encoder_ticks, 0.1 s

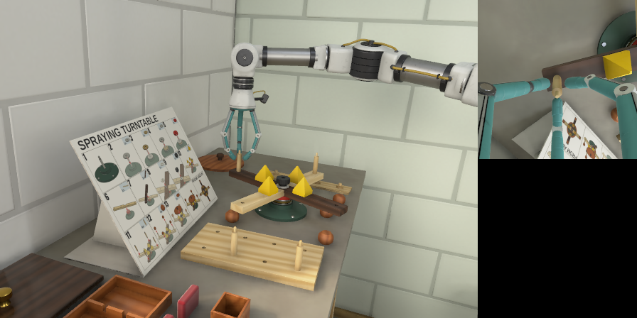R joints 103 27 -103 49 -79 88 86, 726 -196 923, 0 0 -100, -42 91 0, 24, tips 0 -18 199, 16 9 199, -16 9 199. Torso joints 288. Base. Camera 324 855 1270, 34 -89 -30, -93 -37 5
3225,2357,881,2600,1151,3053,3022,24,0,-18,199,16,9,199,-16,9,199,288,0,0,2048

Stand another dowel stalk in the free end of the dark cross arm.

3234,2354,883,2595,1153,3063,3019,25,0,-18,199,16,9,199,-16,9,199,288,0,0,2048
